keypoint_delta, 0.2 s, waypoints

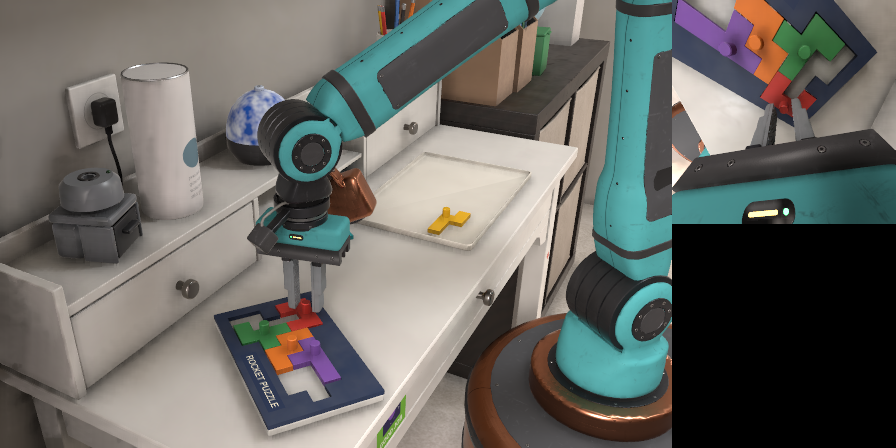R -48 518 781, 0 100 0, -95 0 30, 22. Camera 558, -1 46 89, 100 1 0

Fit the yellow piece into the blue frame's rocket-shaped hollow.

R512470516502501503500501497
